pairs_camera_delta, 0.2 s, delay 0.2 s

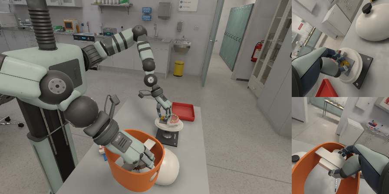R -18 164 428, 21 64 74, 82 30 -49, 54, tips 13 6 105, 20 74 105, 5 72 105, -8 36 47. L 90 102 813, -3 88 47, -82 -30 50, 16, tips 17 -26 104, 21 -54 105, 5 -56 105, -8 -36 47. Base. Camera 1448, 4 -88 -47

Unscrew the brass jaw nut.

R: position x=+1 y=-1 z=+0 rotation rx=+0.0 ry=+0.0 rz=+0.1 grip=-15 thumb thumb_x=+3 thumb_y=+27 thumb_z=-4 index index_x=-2 index_y=-15 index_z=-1 middle middle_x=+0 middle_y=-13 middle_z=-2 ring ring_x=+0 ring_y=+0 ring_z=+0 | L: position x=-1 y=+1 z=+2 rotation rx=+0.8 ry=-11.7 rz=-6.1 grip=-15 thumb thumb_x=-4 thumb_y=-22 thumb_z=-9 index index_x=-3 index_y=+12 index_z=-4 middle middle_x=+1 middle_y=+11 middle_z=-5 ring ring_x=+0 ring_y=-1 ring_z=+0 | base forward=+0 left=+0 turn_left=+0.0
